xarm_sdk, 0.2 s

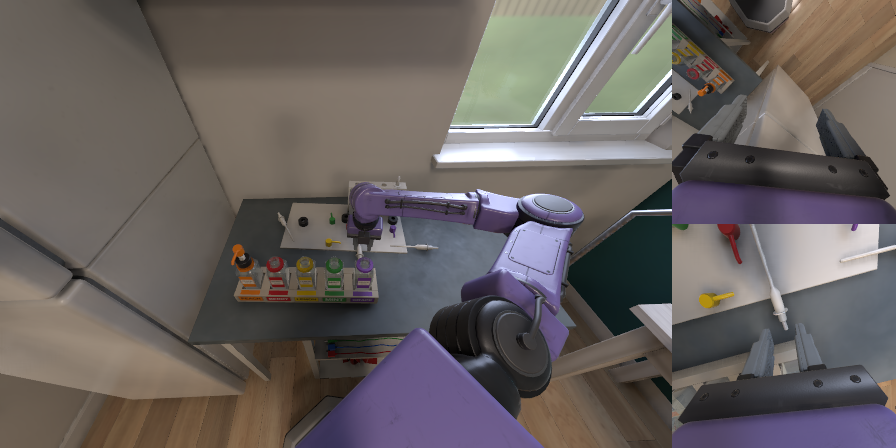R 411 -387 98, 8 -11 -99, -70 -71 2, 31. L 379 249 534, 0 0 -100, 0 100 0, 94. Base. Head -38 46. Camera 113 -50 653, 55 -43 -72, -61 -79 0
right.set_servo_cartesian([411.1, -387.0, 97.6, 178.8, -7.6, -44.6])
right.set_gripper_position(277)
left.set_servo_cartesian([379.0, 249.4, 533.7, 180.0, 0.1, -180.0])
left.set_gripper_position(850)
base.move(0.0, 0.0, 0.0)
head.move(-37.9, 46.1)

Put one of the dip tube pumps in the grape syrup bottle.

right.set_servo_cartesian([415.1, -389.4, 60.4, 180.2, -9.4, -38.3])
left.set_servo_cartesian([379.4, 249.6, 533.5, 179.9, 0.1, -180.0])
